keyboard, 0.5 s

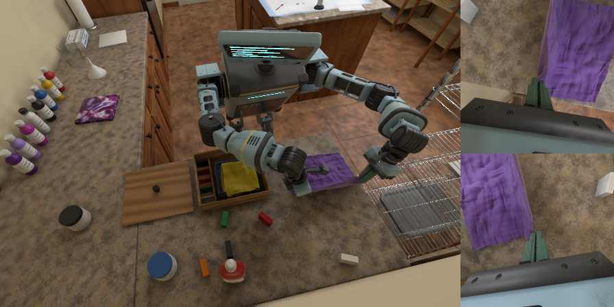R 223 742 339, 35 94 -4, 17 -10 -98, 1. L 456 753 392, -32 93 -16, -18 10 98, 3. Base. Camera 1763, -4 82 57, 100 5 0

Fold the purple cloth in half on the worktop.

R> a3 f2 w24 k3 e1 j1 x1 L> a5 f1 w16 k2 e3 l2
